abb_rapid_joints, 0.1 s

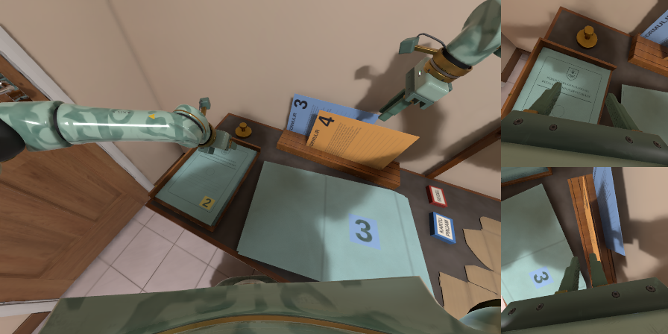R joints 109 69 -92 94 -111 99 -68, 520 -394 284, 19 18 -96, 87 -49 8, 19. L joints 96 32 -105 108 67 -68 -92, 551 73 156, 53 -22 -82, -37 -93 1, 80. Torso joints 306. Base. Head -3 54. Camera 152 -4 571, 58 -3 -81, -5 -100 0
T_ROB_R: MoveAbsJ [108.8,69.5,-92.4,93.7,-111.3,99.2,-67.5], vmax, fine, tool0;
T_ROB_R: g_MoveTo 19.0;
T_ROB_L: MoveAbsJ [95.8,32.2,-105.1,108.3,67.3,-67.8,-91.7], vmax, fine, tool0;
T_ROB_L: g_MoveTo 79.5;
Set_torso [305.9];
Set_base [0.0,0.0,0.0];
Set_head [-2.9,54.4];

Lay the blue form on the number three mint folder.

T_ROB_R: MoveAbsJ [98.2,65.5,-81.8,86.4,-116.1,98.9,-71.2], vmax, fine, tool0;
T_ROB_L: MoveAbsJ [95.4,32.1,-105.1,107.9,67.0,-67.4,-91.9], vmax, fine, tool0;
Set_torso [307.7];
Set_base [-0.1,0.1,0.0];
Set_head [-3.1,54.3];
